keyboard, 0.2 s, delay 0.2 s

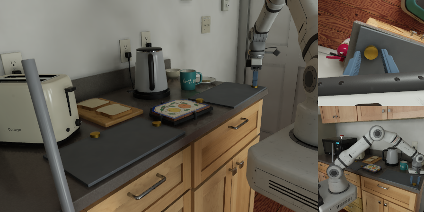R 452 320 1257, 1 100 0, -31 0 -95, 43. Base. Camera 351, -1 32 95, 100 4 0

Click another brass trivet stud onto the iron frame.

> f1 x23
